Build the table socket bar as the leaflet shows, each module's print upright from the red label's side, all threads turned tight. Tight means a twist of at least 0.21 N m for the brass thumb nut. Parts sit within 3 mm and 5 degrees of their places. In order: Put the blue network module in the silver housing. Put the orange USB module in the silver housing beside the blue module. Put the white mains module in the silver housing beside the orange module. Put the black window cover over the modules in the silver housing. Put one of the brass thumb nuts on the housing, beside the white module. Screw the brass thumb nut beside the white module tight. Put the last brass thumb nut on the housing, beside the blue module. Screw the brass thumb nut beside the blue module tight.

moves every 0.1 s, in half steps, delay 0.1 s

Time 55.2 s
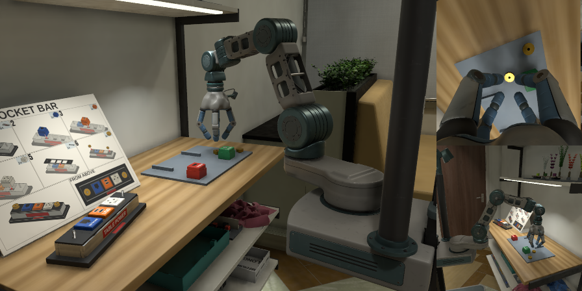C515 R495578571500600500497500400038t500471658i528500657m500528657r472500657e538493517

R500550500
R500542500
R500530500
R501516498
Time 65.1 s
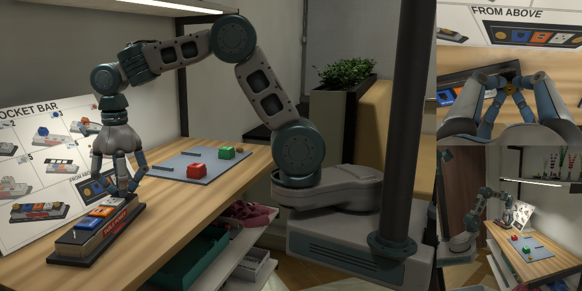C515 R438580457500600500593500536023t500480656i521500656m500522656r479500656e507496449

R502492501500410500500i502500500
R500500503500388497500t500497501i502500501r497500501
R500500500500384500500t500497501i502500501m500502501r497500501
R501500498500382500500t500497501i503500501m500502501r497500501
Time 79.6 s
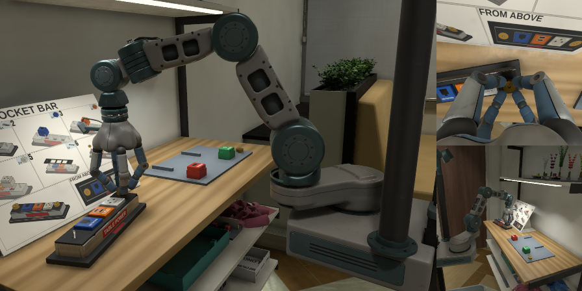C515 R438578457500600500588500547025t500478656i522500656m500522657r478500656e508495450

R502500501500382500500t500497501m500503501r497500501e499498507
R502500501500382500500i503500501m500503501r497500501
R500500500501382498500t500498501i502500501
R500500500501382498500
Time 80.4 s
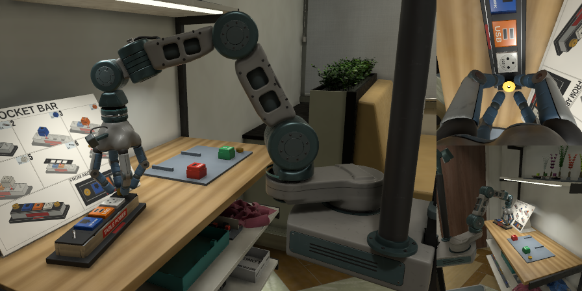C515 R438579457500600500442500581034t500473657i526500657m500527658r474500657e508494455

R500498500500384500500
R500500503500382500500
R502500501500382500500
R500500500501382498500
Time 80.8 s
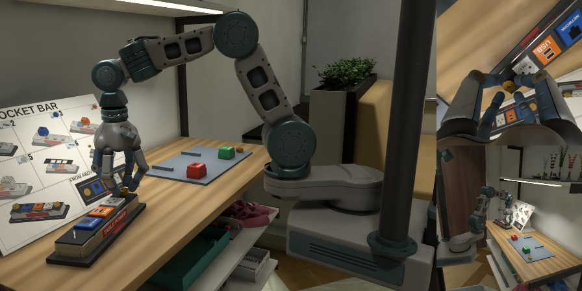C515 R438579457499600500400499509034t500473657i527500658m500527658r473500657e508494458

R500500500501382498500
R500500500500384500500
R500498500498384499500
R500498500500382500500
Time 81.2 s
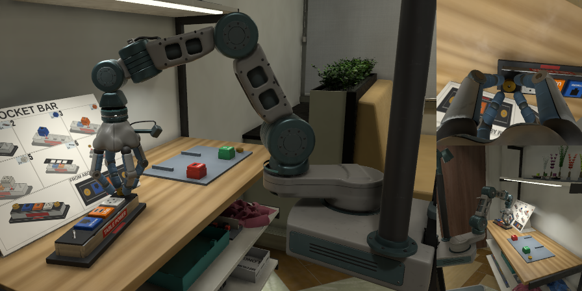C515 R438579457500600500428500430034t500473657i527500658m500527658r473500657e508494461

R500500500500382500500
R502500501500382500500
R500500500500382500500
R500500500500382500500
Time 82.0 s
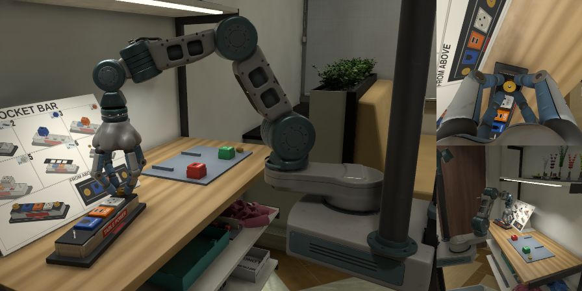C515 R438579457500600500580500440034t500473657i527500658m500527658r473500657e507495467

R500500500500474500500
hold
hold
R500508500t500505500i495500500m500495500r504500500
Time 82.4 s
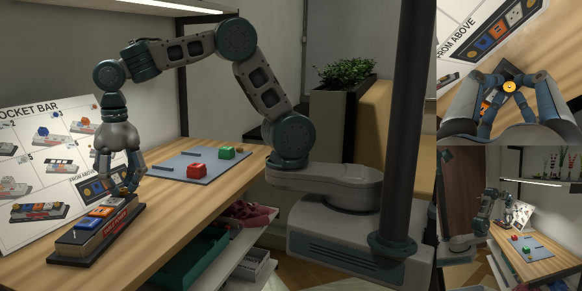C515 R438579457500600500595500467034t500473657i527500658m500527658r473500657e507496468

R500514500
Rt500505500i495500500m500495500
R500504500500508500500t500503500i497500500m500497500r504500500
R500502500500548500500t500504498i494500497m500494497r505500498
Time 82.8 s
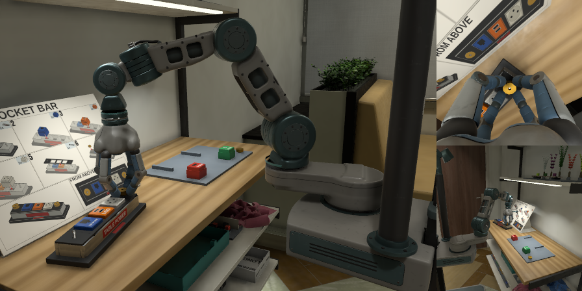C515 R438580457500600500594500466025t500478657i522500658m500522658r477500657e507496468

R500502500500590500500t500507496i488500494m500487494r511500495
R500500500500612500500m500488495e502494481
R500498500502618501500t500507497i488500494m500487494r510500495
R500498500502618501500t500510495i483500491m500482491r515500492
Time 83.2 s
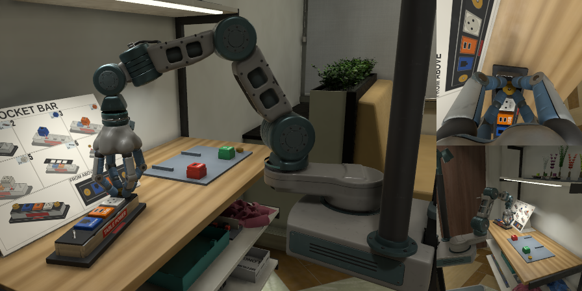C515 R438581457500600500555500416021t500480656i520500657m500521657r480500656e507495466

R500498500500618500500t500512495i481500490m500480490r517500491
R500498500500618500500i481500490m500480489
R498498499500618500500r517500491
R498498499500618500500
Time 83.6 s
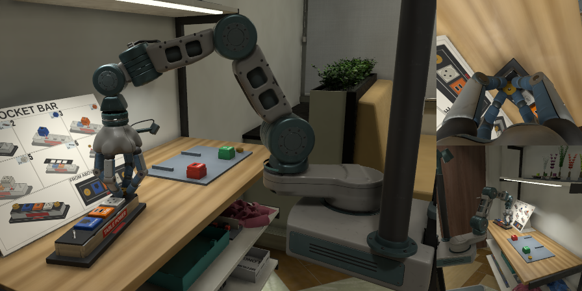C515 R438581457500600500472500404020t500481656i520500656m500520657r480500656e507495463

R498498499500618500500t500510495i482500491m500482490r516500492
R500498500502616501500
R500498500502616501500i483500492m500483491r515500493
R499498502500618500500
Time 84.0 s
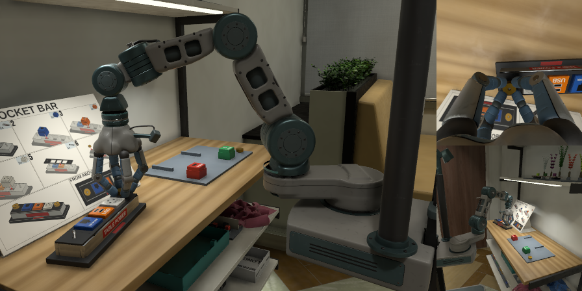C515 R438581457500600501409500458020t500481656i520500656m500520657r480500656e507494460

R499498502499618502500i484500492r514500493
R499498502499618502500m500484492
R497498500500618500500t500509496
R497498500500618500500
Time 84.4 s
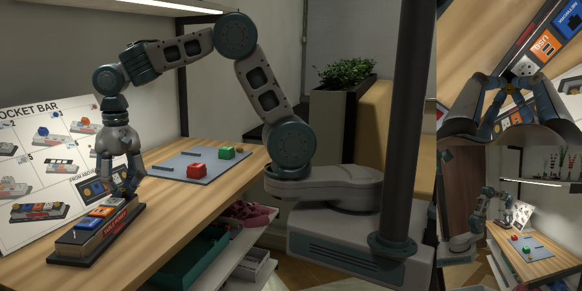C515 R438581457500600500409500542021t500480656i520500657m500520657r480500656e507494457

R500498500502618501500
R500498500502618501500
R499498502500618500500
R499498502500618500500i485500492m500485492r513500493
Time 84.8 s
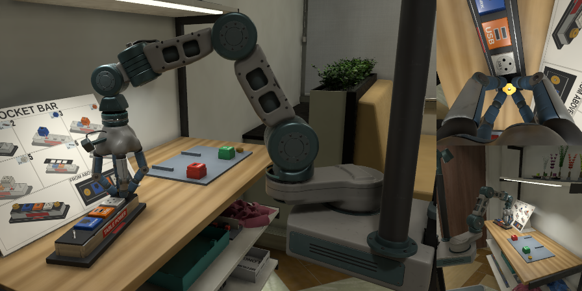C515 R438581457500600500473500596021t500480656i520500657m500520657r480500656e507494454

R499498502502618501500
R500498500502618501500
R500498500499618502500
R500498500499616502500
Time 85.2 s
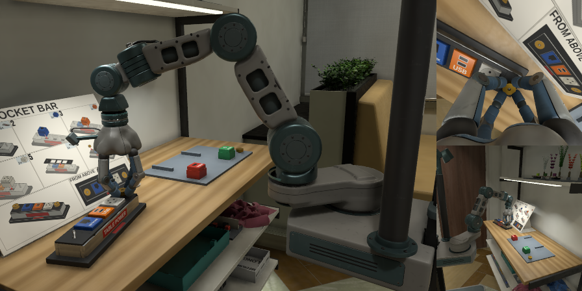C515 R438581457500600500555500583021t500481656i520500656m500520657r480500656e507495451

R500498500500608500500
R500498500501570498500
hold
R500498500502504501500t500507496i488500494m500486493r511500494
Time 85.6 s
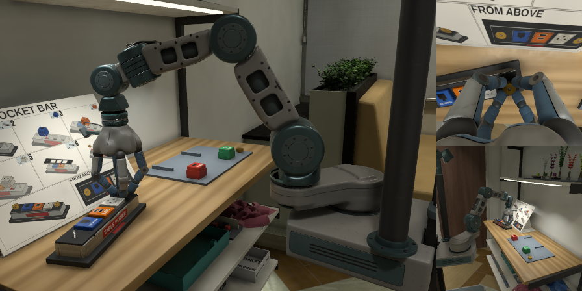C515 R438581457500600500594500535021t500481656i520500656m500520657r480500656e507496450

Rt500505498i490500496m500489495r509500496
R500498500500500500500
Rt500506497i489500494m500487494r510500495
Rt500507497
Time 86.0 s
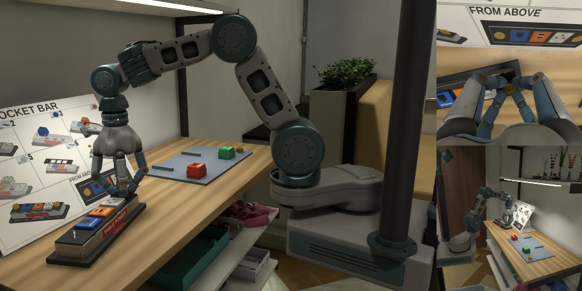C515 R438581457500600500594500534021t500480656i520500657m500520657r480500656e507495449

Rt500505498i491500496m500490496r508500497
R500496500t500502500i497500499m500497499r503500499
R500494500t500499500i501500500m500501500r499500500
R500488500t500497500i503500500m500503500r497500500
R500486500500492500500t500496500i504500500m500504500r496500500
R502490501500452500500i503500500
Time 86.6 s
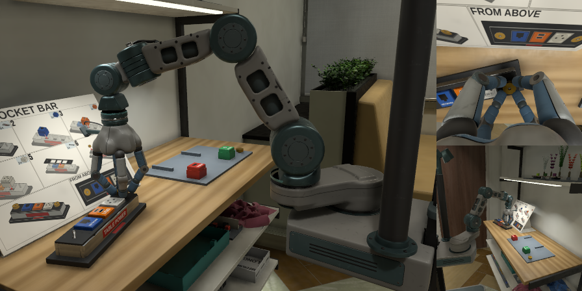C515 R438580457500600500594500534025t500479657i522500657m500523658r478500656e507495449

R502498501500410500500t500497500i503500500r498500500
R502500501500388500500t500498500i503500500m500502500r498500501
R500500500500382500500t500498501e499498507
R500500500500382500500
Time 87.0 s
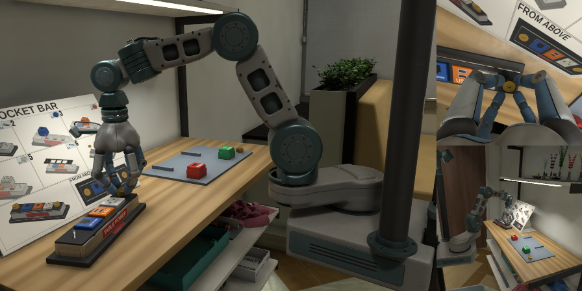C515 R438579457500600501562500578032t500475657i525500657m500526657r475500656e508495451

R500500500500382500500
R499500502500382497500t500499500r499500500
R500500500500382497500
R500500500500382500500
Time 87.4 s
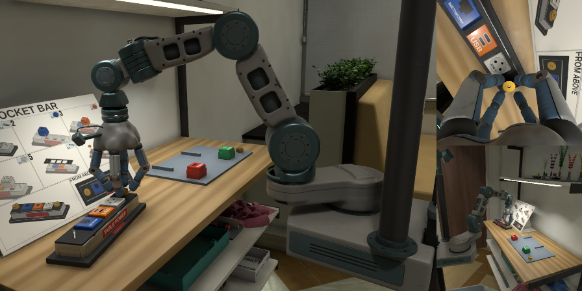C515 R438579457500600500481499598034t500474658i527500657m500526657r474500657e508494453

R502500501500384500500
R500500500500384500500
R500500500498382499500
R500498500498382499500
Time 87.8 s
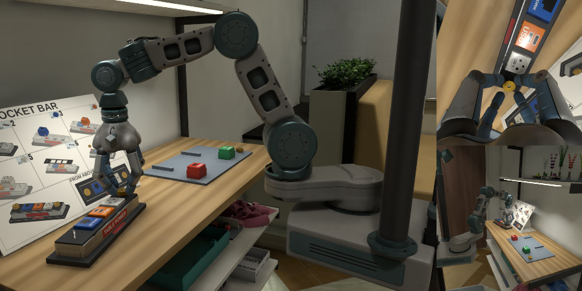C515 R438579457500600501413499550035t500473658i527500657m500527657r473500657e508494456

R500498500500382500500
R500500500500382500500
R500500500500384500500
R499500502500384500500
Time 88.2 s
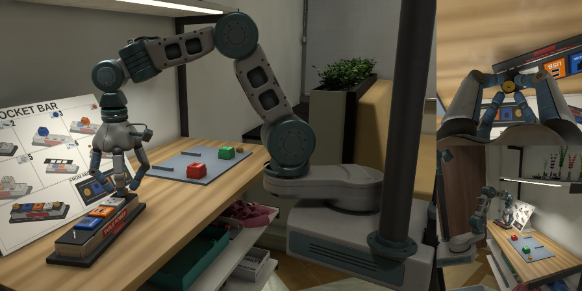C515 R438579457500600500406500466035t500473658i527500657m500527657r473500657e508494460

R500500500500382500500
R502500501500382500500
R502500501500384500500
R500500500500384500500
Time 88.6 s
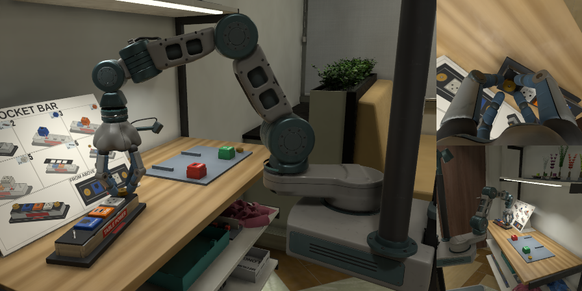C515 R438579457500600500465500407035t500473658i527500657m500527657r473500657e508494463

R500500500500382500500
R500500500500382500500
R500500500500382500500
R500500500500382500500
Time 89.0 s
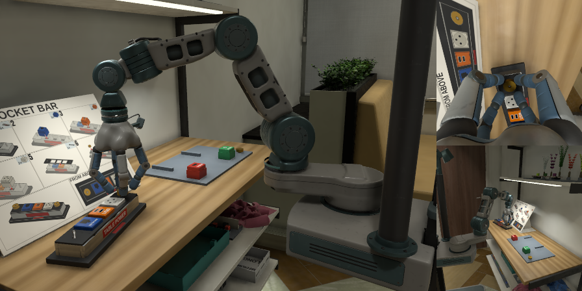C515 R438579457500600500548500412035t500473658i527500657m500527657r473500657e507495466

R500498500500390500500
R502498501500430500500
hold
hold
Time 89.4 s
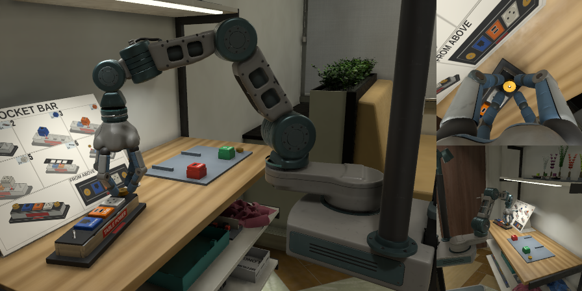C515 R438579457500600500594500466035t500473658i527500657m500527657r473500657e507496468

hold
R500508500t500505500i496500500m500495500r504500500
R500514500
R500512500t500505500m500495500r504500500
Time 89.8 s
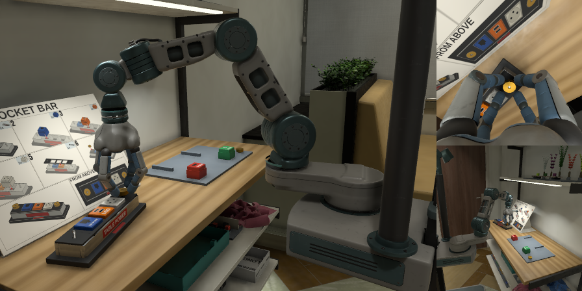C515 R438580457500600500594500467031t500475658i525500657m500525657r474500657e507496469

R500506500500508500500t500505500i496500500m500495500r504500500
R500502500500546500500i496500500m500499500r504500500e500494487
R500500500500588500500t500501499i501500500m500499499r501500500
R500500500502610501500t500506497i493500497m500490495r508500496
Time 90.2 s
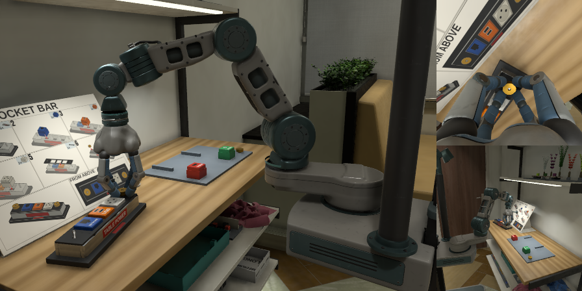C515 R438581457500600500585500447024t500479658i522500657m500522658r478500658e507496468

R500500500500616500500t500511494i485500492m500481491r515500492
R500500500500616500500t500513493i480500490m500478489r518500490
R500500500500616500500t500514493i480500489m500477488r519500490
R500500500500616500500i479500488m500477487r520500489
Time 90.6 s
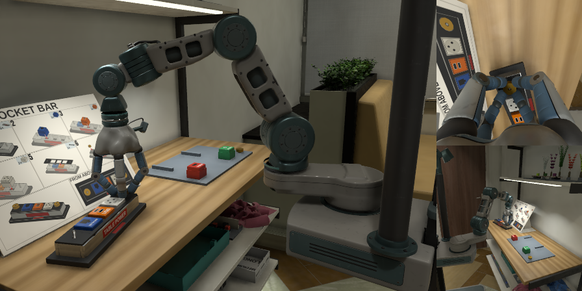C515 R438581457500600500517500401020t500481657i520500656m500520657r481500656e507495465

R500500500500614500500t500515492i478500487m500475486r521500488
R500500500500614500500
R500500500500616500500
R498500499500616500500i477500487m500475485r522500488
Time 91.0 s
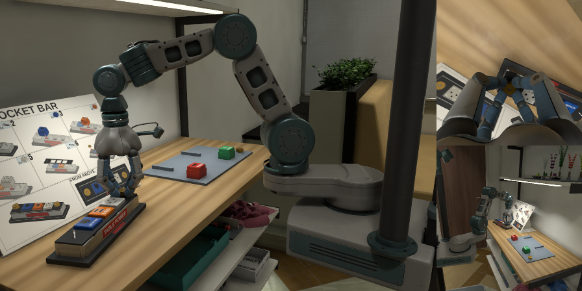C515 R438581457500600500438500422020t500481656i520500656m500520657r481500656e507494462

R498500499500614500500
R498500499500614500500
R498502499500616500500t500516491m501474485
R498502499500616500500m501474485r522500487
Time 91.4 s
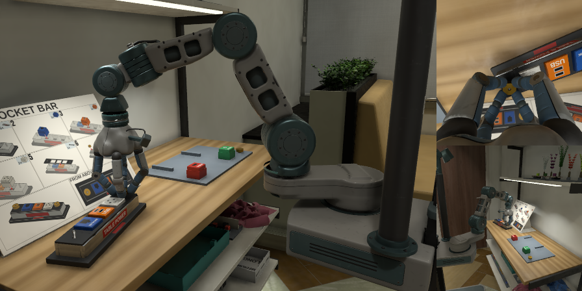C515 R438581457500600500400500494020t500481656i520500656m500520657r481500656e507494459

R498502499500614500500m501474485
R497502500500614500500i476500486r523500487
R497502500500616500500t500517491i475500485m501472484r524500486
R497502500500616500500i474500485m501472483
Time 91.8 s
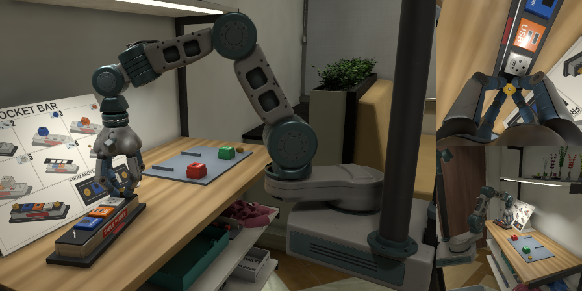C515 R438581457500600500429500571020t500481656i520500656m500520657r481500656e507494456

R497502500502616501500m501472483r525500485
R497502500502616501500m501472483
R497504500500616500500m501472483
R499504502500616500500
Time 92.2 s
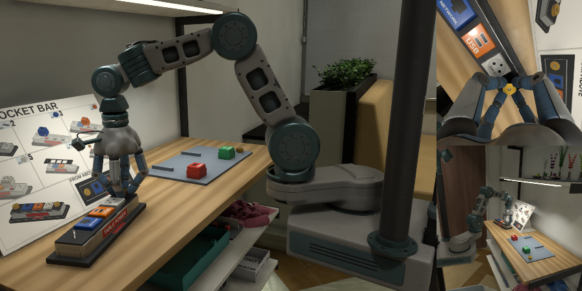C515 R438581457500600501505499600020t500481656i520500656m500520657r481500656e507494453

R499504502500608500500
R499504502500572500500
hold
hold
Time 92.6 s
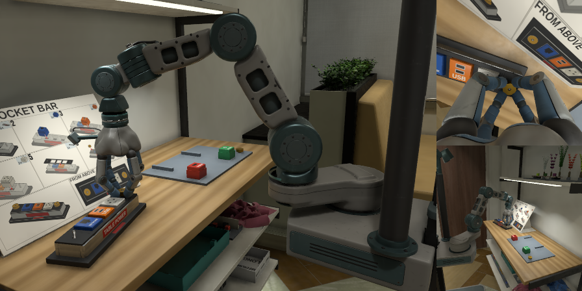C515 R438581457500600500561500579020t500481656i520500656m500520657r481500656e507495451

hold
Rt500509496i486500493m501485492r513500493
Rt500499500i501500500m500501500r499500500
Rt500498500i502500500m500502500r498500500
Rt500496500i504500500m500504500r496500500
Rt500494500i506500500m500506500r495500500
